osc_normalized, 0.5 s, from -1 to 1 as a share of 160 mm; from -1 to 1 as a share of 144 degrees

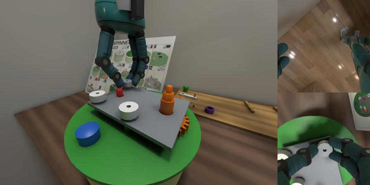R 393 -64 158, 0 0 -100, 42 -91 0, 15, tips 0 -17 145, 12 15 146, -12 15 146. L 233 419 302, 1 0 -100, -1 -100 0, 112, tips 0 65 146, 12 -64 147, -12 -64 147. Base. Head -18 24. Camera 195 -29 215, 87 -28 -41, -31 -95 0

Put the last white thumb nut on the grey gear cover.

[0.119, 0.057, -0.004, 0.000, 0.000, 0.000, 0.99, 0.000, 0.000, 0.000, 0.000, 0.000, 0.000, 0.000, 0.000, 0.000, 0.000, 0.000, 0.000, 0.000, 0.000, 0.000, -0.78, 0.000, 0.000, 0.000, 0.000, 0.000, 0.000, 0.000, 0.000, 0.000, 0.000, 0.000, 0.000, 0.000, 0.000]
